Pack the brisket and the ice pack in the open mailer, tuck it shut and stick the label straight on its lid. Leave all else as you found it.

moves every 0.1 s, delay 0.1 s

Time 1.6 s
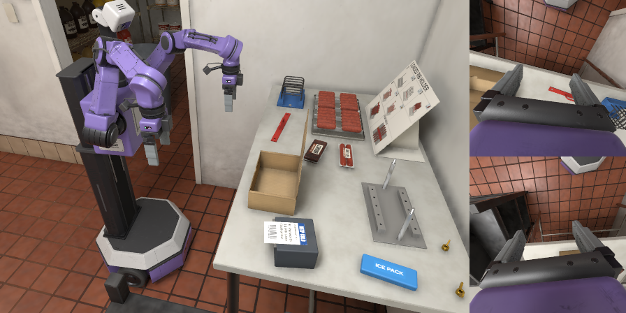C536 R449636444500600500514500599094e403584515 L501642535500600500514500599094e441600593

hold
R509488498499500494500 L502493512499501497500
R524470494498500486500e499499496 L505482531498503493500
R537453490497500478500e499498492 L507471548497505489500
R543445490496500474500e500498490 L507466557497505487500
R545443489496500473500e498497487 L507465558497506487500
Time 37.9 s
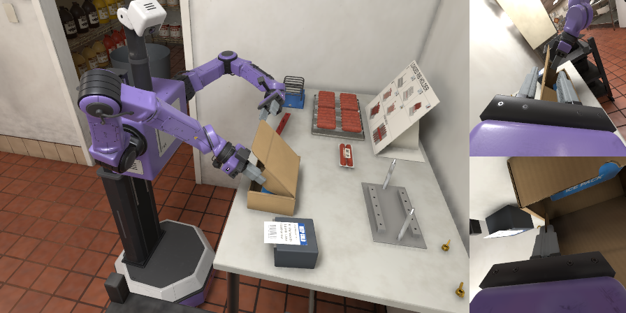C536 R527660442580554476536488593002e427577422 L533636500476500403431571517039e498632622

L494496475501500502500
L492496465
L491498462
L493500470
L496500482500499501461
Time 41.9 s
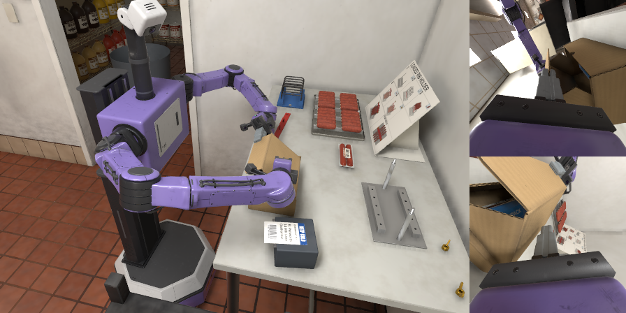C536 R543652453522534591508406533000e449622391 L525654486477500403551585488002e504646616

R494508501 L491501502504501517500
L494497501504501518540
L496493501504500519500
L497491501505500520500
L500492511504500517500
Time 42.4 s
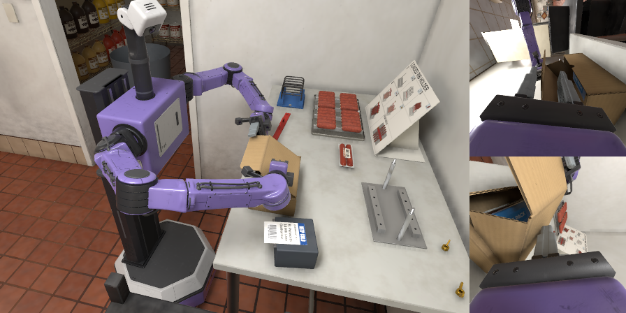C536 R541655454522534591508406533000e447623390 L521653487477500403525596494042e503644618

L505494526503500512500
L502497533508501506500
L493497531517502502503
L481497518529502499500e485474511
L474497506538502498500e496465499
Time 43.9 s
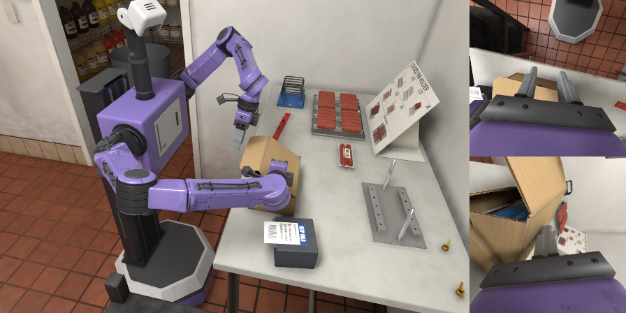C536 R541655454522534591508406533000e447623390 L506650475478597493522512597042e501591566

L497500493508501499500
hold
hold
hold
L501501499
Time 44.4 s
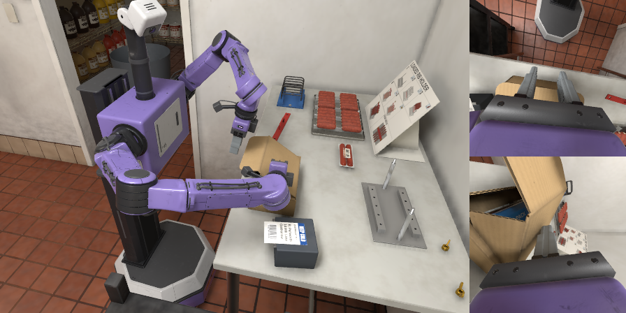C536 R541655454522534591508406533000e447623390 L505650472479598505523500597042e497590551

L508508499
L515515498
R501499500 L515518498
L512517498500500499500
L508516498499500497500
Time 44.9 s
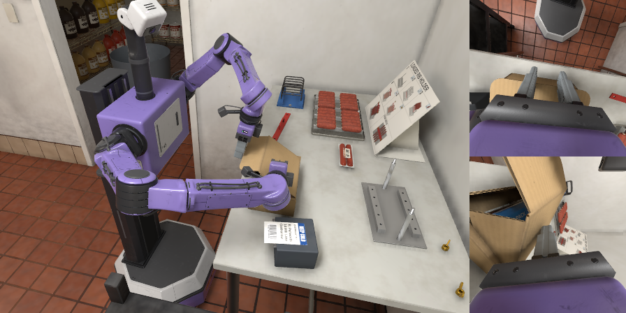C536 R541655454522534591508406533000e447623390 L509655471479598505523500597042e498593549

L508516499499500494500
L509516498498500492500
L510516498498500490500e500499503
R499501500 L511515498497500489500e500498503
L512514498497500488500e499498502
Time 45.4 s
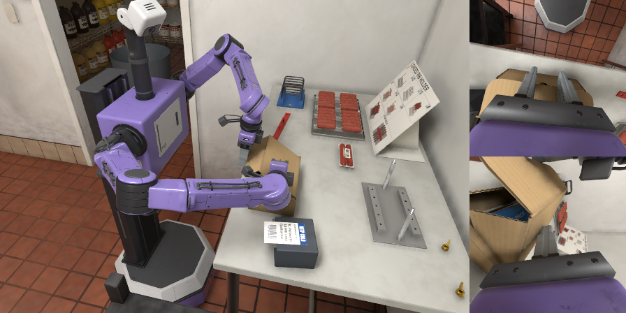C536 R541654454522534591508406533000e447623390 L512662470489599503524500597042e499593549

R499502501 L514513497497500488500
L515511497497500488500
R499502501 L516509497498500488500
L516506497498500488500
R498503501 L517504496497500488500
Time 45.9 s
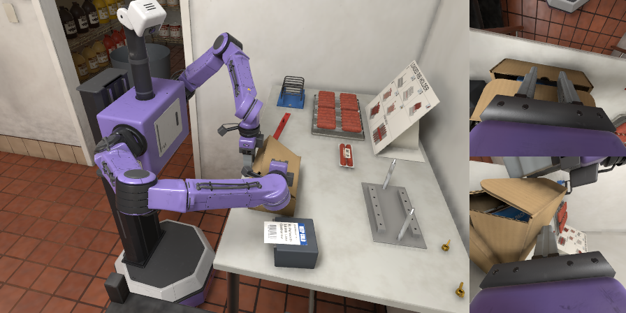C536 R541655454523534591508406533000e447623390 L518667469506600498524500597042e498592550

L517502496497499489500
R496507501 L512500497498500492500
R494510502
R493513502 L503498500
R493515502 L501497500
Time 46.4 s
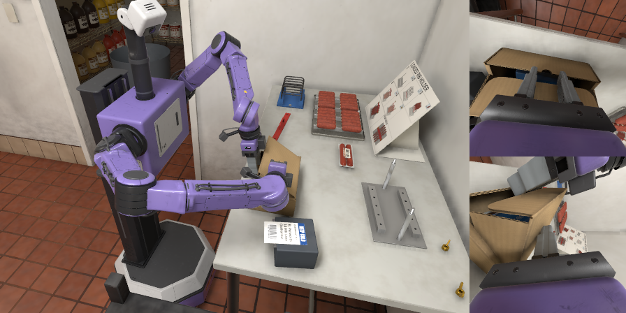C536 R540656454523533591508406532000e446623389 L523669468518598496524500597042e496591549

R494515502 L493494502
R495514501 L486492503500499500500
R496514501 L485490504501499504500e498496505
R497514501 L489489503502499508500e504502504
R498514500 L495488501503500513500
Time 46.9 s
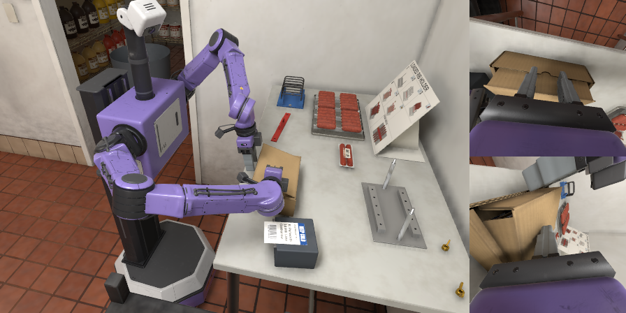C536 R538661455522534592508406533000e445625388 L519666469516599496523500597042e495589550

R499514500 L500489500503501516500
R499514500 L502492499503501512500
R500513500 L504497499502500507500
R500509500 L511504497
R500502497499500500510 L519510496
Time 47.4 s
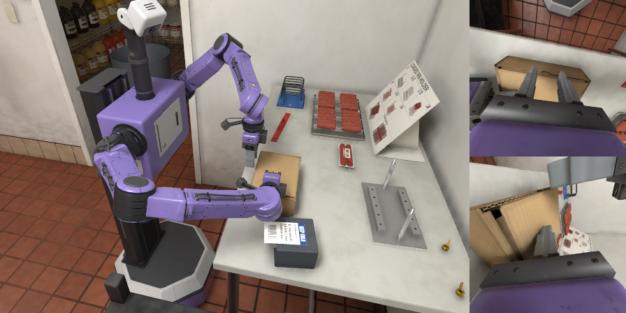C536 R537666455522534592508406533000e445627388 L519662469500600500524500597042e498592549

R497485486500502500506 L523514495
R493469471501504501505 L522516495
R488463454503510502500 L514517496
R482469444505515503512 L506517498
R480479438506518504500 L501512500e505506501
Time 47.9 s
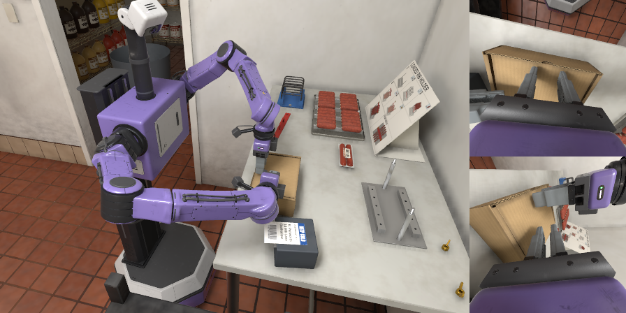C536 R534658444528533590512406530027e439625386 L527668467499600500524500597042e501597545

R479485436507520505508 L500505500
R480493435507521505500 L501489502
R480501435507521505504 L503476506
R480510436507521505500 L508464517
R480516437507520505505 L514460530
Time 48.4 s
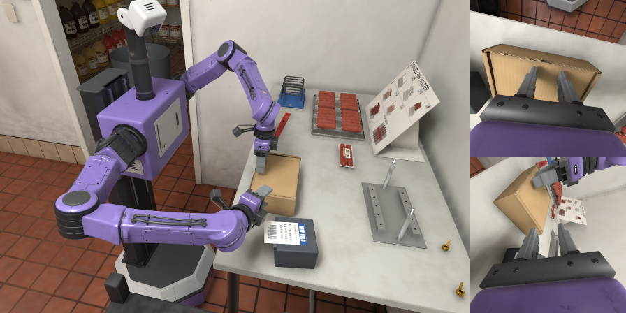C536 R525654416553527581526404515039e415630380 L528666468500600500523500597042e502598546

R481522440507520505500 L519458541e499486535
R485525446506518505500 L523458547e499488539
R494528465504514504500 L524458549e498490539
R503528485502508502500 L523461548e497491534
R506521498 L516473534
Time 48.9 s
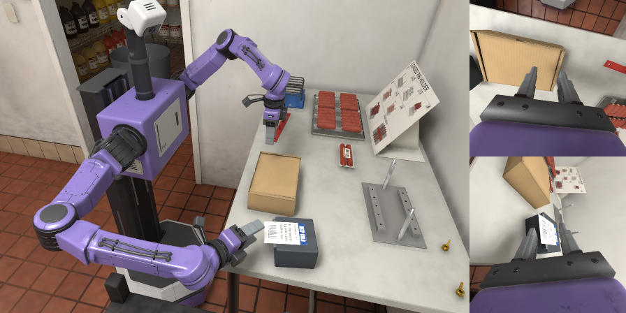C536 R519664394571524567534406498044e400641380 L537648485500600500524500597042e501592560

L509486518
L503496506
R500501499
hold
R501500502
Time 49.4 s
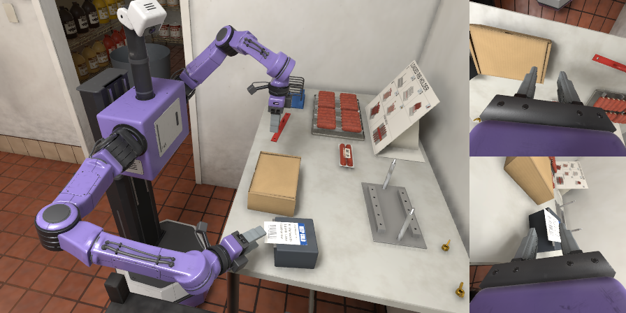C536 R520668394572524565534406498044e401641380 L540642492500600500524500597042e500590566

R509499508
R517499513
R518499514
R515499512
R509498508
